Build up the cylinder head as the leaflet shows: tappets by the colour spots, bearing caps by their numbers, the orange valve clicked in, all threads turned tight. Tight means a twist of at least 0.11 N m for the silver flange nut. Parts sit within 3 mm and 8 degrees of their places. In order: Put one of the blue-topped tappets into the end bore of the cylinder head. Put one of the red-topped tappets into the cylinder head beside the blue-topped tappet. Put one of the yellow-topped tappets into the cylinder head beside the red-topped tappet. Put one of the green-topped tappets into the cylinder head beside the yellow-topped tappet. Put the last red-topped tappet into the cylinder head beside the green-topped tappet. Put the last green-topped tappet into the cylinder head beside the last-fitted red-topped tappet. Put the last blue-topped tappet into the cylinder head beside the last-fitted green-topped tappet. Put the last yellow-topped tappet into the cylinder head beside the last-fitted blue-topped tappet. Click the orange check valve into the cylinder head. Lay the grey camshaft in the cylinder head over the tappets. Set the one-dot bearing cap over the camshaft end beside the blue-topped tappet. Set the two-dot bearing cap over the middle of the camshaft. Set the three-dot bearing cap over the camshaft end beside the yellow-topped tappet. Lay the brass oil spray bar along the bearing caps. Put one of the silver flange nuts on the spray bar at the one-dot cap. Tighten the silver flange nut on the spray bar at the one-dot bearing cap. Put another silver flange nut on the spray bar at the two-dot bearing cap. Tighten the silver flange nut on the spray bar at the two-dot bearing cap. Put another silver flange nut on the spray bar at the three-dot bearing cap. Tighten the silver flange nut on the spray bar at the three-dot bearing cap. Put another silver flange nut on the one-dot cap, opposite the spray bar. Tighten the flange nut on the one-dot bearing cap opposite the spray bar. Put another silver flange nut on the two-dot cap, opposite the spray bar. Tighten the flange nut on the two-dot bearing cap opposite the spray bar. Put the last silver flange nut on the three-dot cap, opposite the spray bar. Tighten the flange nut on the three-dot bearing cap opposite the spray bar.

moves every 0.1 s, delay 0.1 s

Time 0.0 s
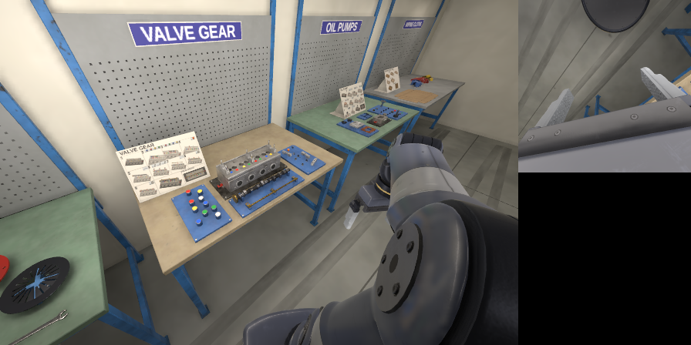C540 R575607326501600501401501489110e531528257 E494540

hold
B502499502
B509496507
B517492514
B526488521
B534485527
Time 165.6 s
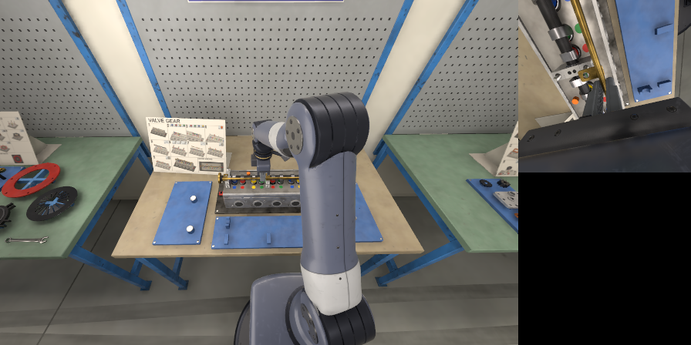C548 R503645377500600499503499400008e524541310 E500548

R501503524
R501502511
R501500503
hold
hold
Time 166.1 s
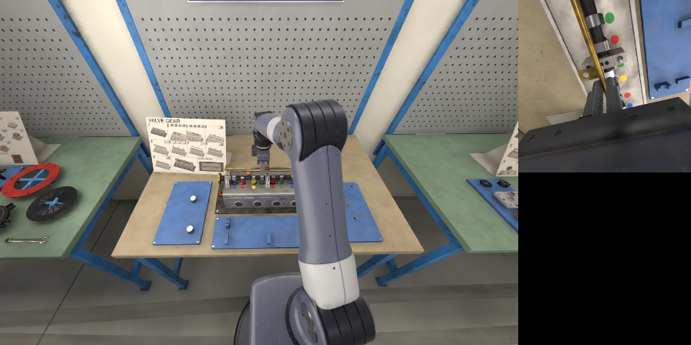C548 R503646389500600500503500400008e523547318 E500548

R500500498
R500502498
R501504499
R501505499
R501505499
R501504499
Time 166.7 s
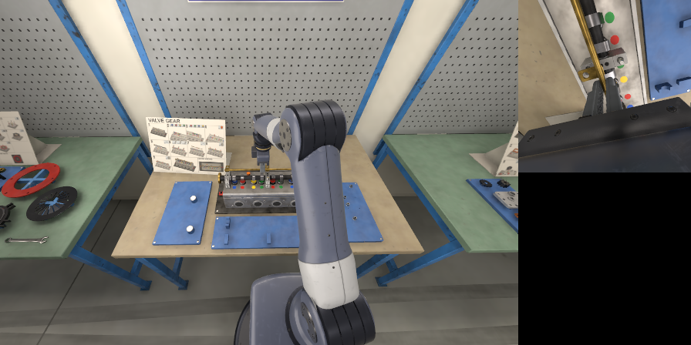C548 R502648389500600500503500400008e522547318 E500548

R501504499
R501505499
R501505500
R501505500
R500505500
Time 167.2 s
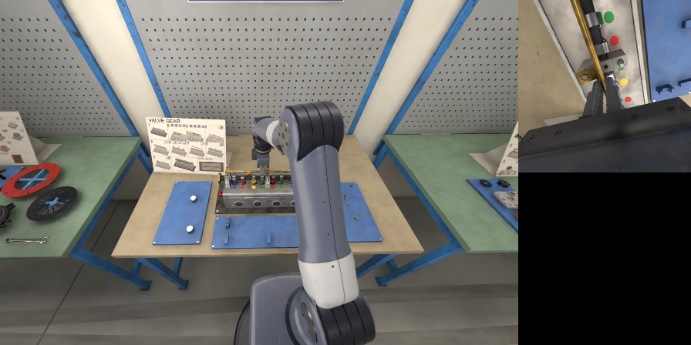C548 R503651389500600500503500400008e522548320 E500548

R500505500
R501503500
hold
hold
R501501500498500500500
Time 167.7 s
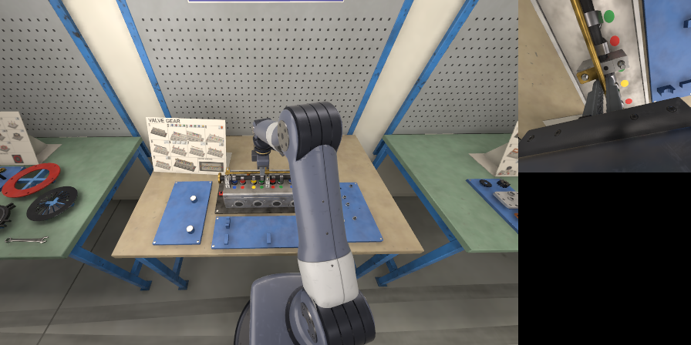C548 R502653389500600500503500400008e522549320 E500548

R501500500495500500500
R501500500492500500500
R501501500492500500500
R501501500492500500500
R500501500492500500500
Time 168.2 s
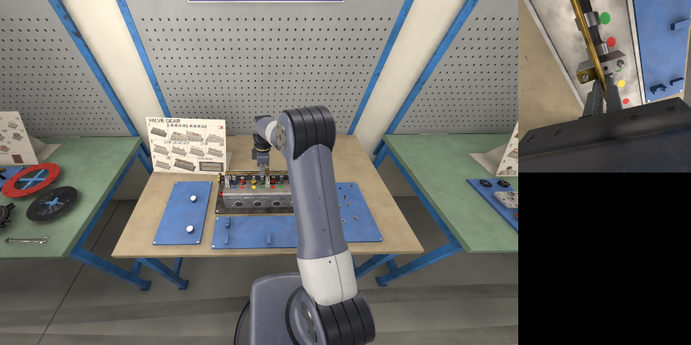C548 R503653389500599487502487401008e522553324 E500548

hold
R501501500499500500500
hold
hold
R501500499
R501500499501500500512
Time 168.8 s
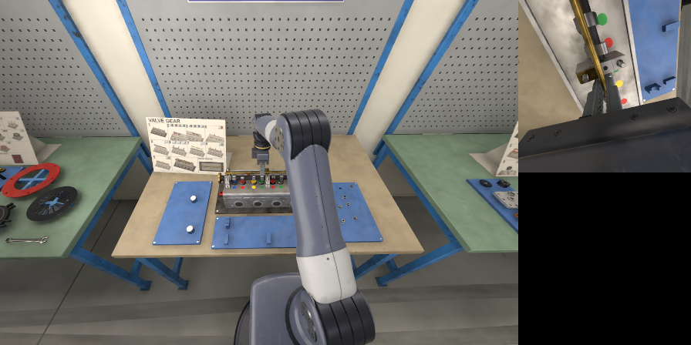C548 R503653389500598481502481402008e521557328 E500548

hold
hold
hold
R500497499
R500487501
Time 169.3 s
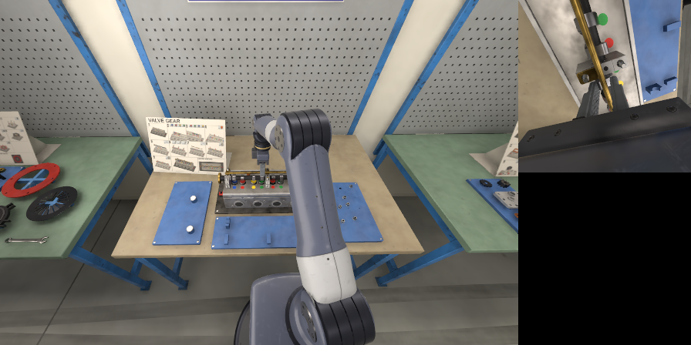C548 R503653388501598481502481402020e521556327 E500548

R504477501500502500500
R522481496501512499500
R541490490502521498500
R551495488502526498500
R552498488502528498503
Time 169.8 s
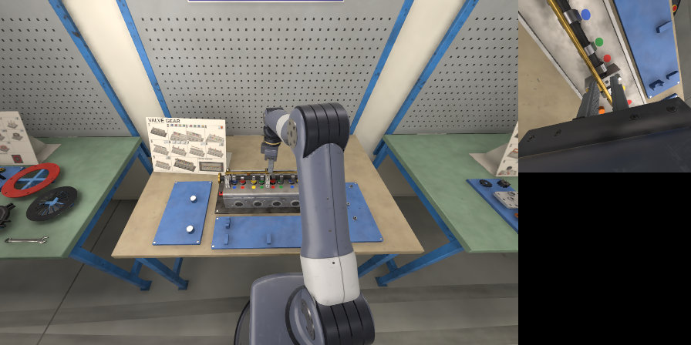C548 R514646387498599484480484403020e527551323 E500548

R553500488502528497500
R553499488502528497500
R552499488502528497500
R552500487502527497500
R553500487502528496500
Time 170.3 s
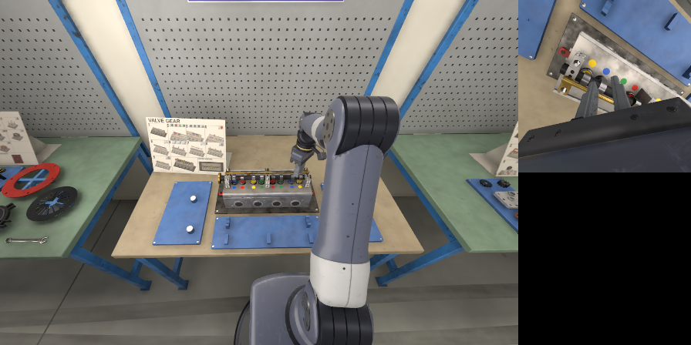C548 R543646381495599489432489427023e541544316 E500548

R552501488502527497500
R548512490502525497500
R543525490502523497500
R539534491501521497500
R537537491501520498503
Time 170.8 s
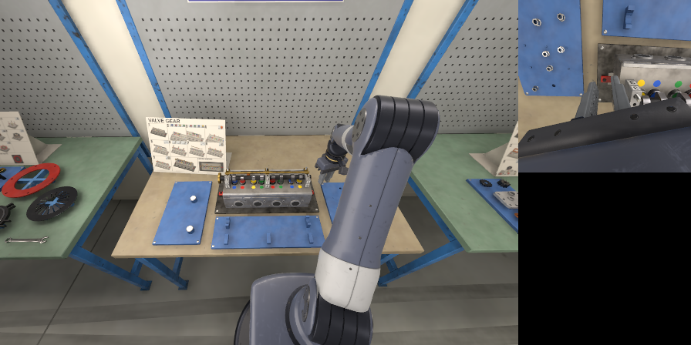C548 R570654376496600495406495467023e553543313 E500548

R536539492502519498500
R536539491502519498500
R535537492502518497500
R533535492502517497500
R526526494501514498500
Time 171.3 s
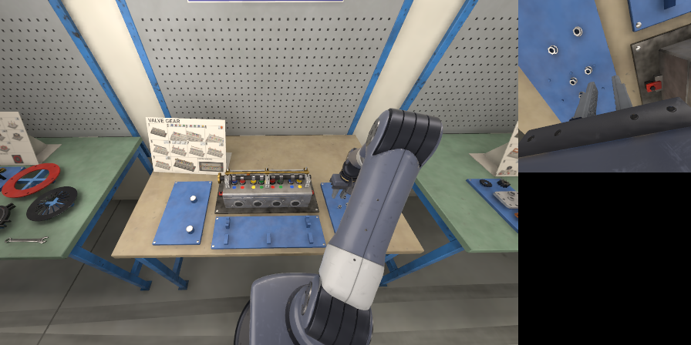C548 R590675372499600499400499503026e566553320 E500548

R518518495501510499500
R509509497
hold
R500499500
hold
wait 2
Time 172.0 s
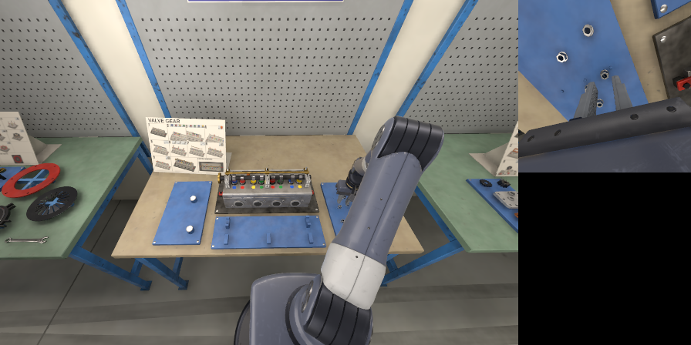C548 R597682370500600500401500515026e572558323 E500548

R499499499
hold
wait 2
R499504499500503500500
R499509499500506500500
R500512499500507500500
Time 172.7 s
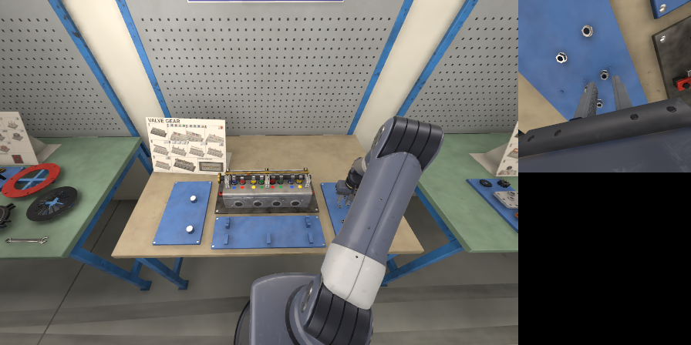C548 R596683370500600500401500517026e572559323 E500548

R500513499500507500500
R499513498
R499512499500501500500
R500508499
hold
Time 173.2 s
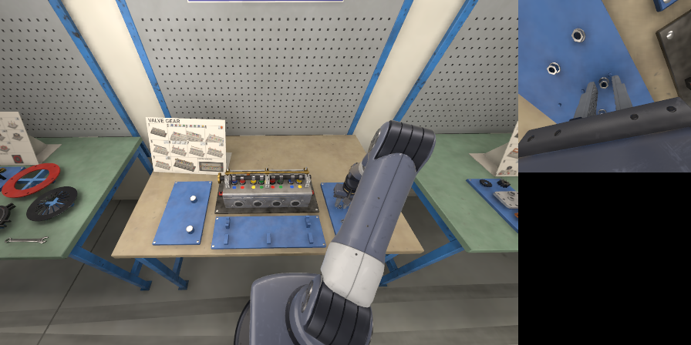C548 R596690370500600500403500525026e573563326 E500548

hold
R500500499500500500474
hold
hold
hold
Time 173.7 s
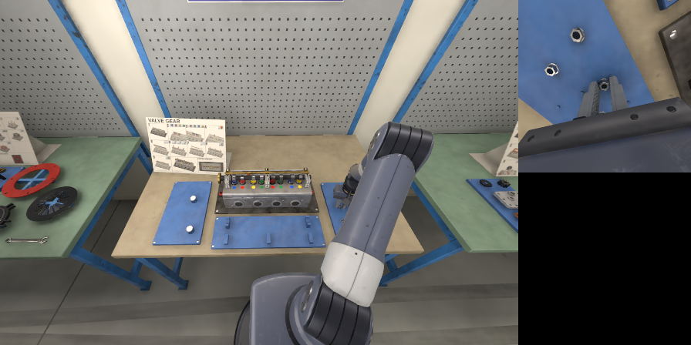C548 R596691370500600500403500526014e574564326 E500548

hold
hold
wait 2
R499487499
R497475500500499500500
R490464501500495500500
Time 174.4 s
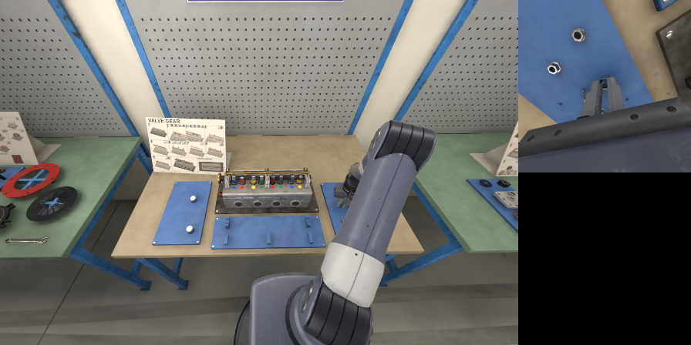C548 R596688370500600500403500525012e573562325 E500548

R482458503500489500500
R473457504500484500500
R467461505500480500500
R465462506500479500500
R465462506500479501500
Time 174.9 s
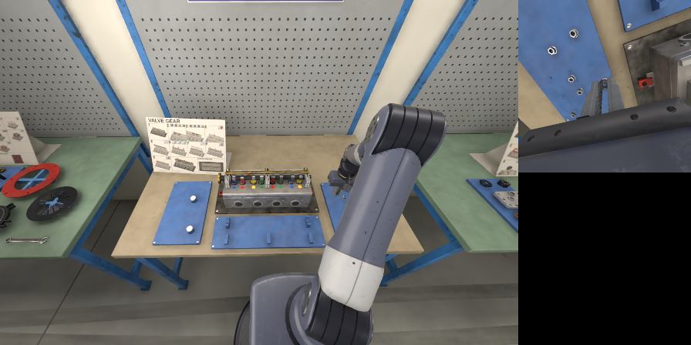C548 R583666372501600500400501498012e562549317 E500548

R465462506500478501500
R464463506500478500500
R462468507500478500500
R459474507500475501500
R455485508500472501500
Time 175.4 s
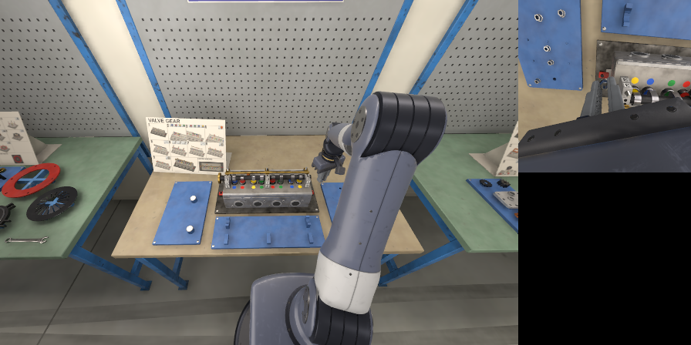C548 R562647376501600500410501457012e549539309 E500548

R451494509500471501500
R449499509500470500500
R449499509500469500500
R449498509500469501500
R450499509500469501500
